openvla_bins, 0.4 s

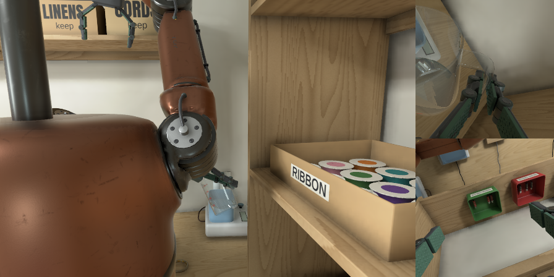R -353 -334 899, -19 89 42, -98 -12 -19, 138. L 92 175 988, 85 45 29, 49 -45 -74, 8. Camera 634, -2 -99 -17

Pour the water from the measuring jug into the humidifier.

128 128 128 128 128 128 255 176 115 153 104 116 106 0
